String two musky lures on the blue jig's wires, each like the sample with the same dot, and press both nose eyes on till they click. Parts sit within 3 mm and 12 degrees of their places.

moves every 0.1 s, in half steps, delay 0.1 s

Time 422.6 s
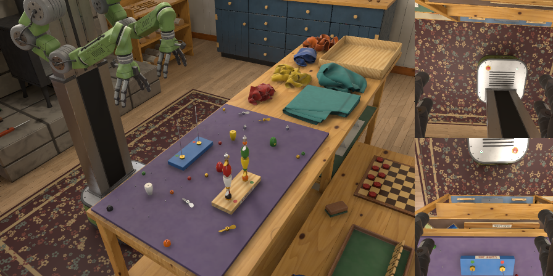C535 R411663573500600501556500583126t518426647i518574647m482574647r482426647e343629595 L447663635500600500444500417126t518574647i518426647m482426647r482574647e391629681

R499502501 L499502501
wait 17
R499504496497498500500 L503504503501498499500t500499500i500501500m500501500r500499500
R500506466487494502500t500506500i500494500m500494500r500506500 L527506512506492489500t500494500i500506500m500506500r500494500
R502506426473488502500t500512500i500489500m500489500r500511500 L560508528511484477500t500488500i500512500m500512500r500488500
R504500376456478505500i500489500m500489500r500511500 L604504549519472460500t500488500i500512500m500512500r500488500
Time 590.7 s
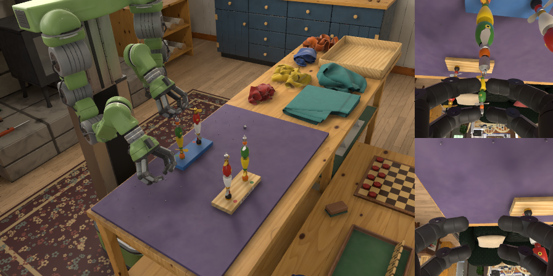C535 R453680461551578463559500581030t518477631i518523631m482523631r482477631e380678533 L464659523553578467553500585002t518508631i518491631m482491631r482509631e430661603

Lt500499498i500504498m500503498r500497498
L500506503t500491493i500515490m500514490r500485490
L500512503t500487490i500520485m500519486r500480485
L501516501t500492495i500513492m500513492r500487492
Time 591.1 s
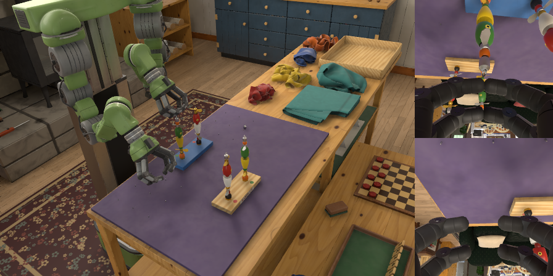C535 R452680461551578463559500581030t518477631i518523631m482523631r482477631e380678533 L464659523553578467553500585000t518506629i518495630m482494629r482505629e430662603

L501518501t500497498i500505497m500506497r500494497
L503522500t500489493i500517489m500517489r500483488
L504526498t500482486i500527478m500527477r500473476
L504528498t500479484i500530474m500531471r500469470
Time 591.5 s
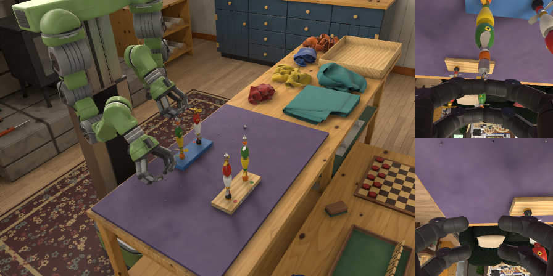C535 R452680462551578463559500581030t518477631i518523631m482523631r482477631e380678533 L464660523553578466553501585000t518505628i518495628m482495629r482505630e430662603

Lr500470471
Li500530475m500530472
hold
Lt501480485
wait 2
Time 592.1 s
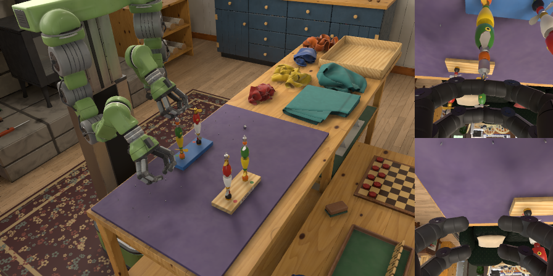C535 R452680462551578463559500581030t518477631i518523631m482523631r482477631e380678533 L464660523553578466553501585000t519504627i518494627m482495629r482505629e431662603

L500520500t500483487i500527478m500527475r500472475
L497514500t500494495i500514491m500514489r500486488
L496508502t500508502i500495501m500495499r500505499
L494502503t500513503i500488503m500488501r500513501
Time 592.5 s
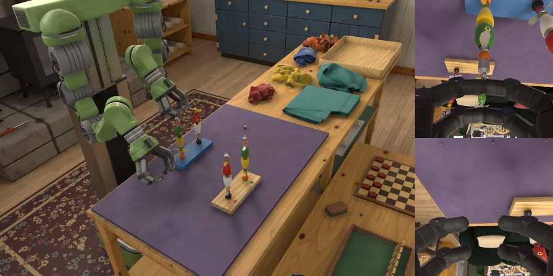C535 R453680461551578463559500581030t518477631i518523631m482523631r482477631e380678533 L464660523553578467553500585000t519506627i518495627m482495628r482505629e430662603

L496500504m500488502r500512502
Lt500509503
Lt500503501
L500504503
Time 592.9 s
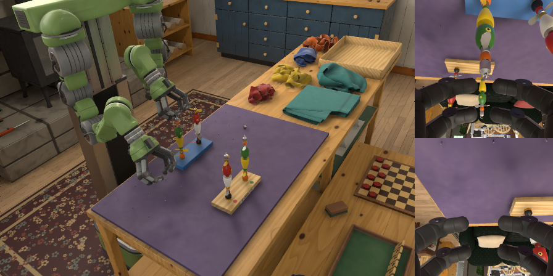C535 R452680461551578463559500581030t518477631i518523631m482523631r482477631e380678533 L464660523553578467553500585019t519518630i518483630m482483630r482517631e430662603

L500512503
L500522503t500494500i500502500m500502500r500497500
L499528501i500505500m500505500r500495500
L499528501
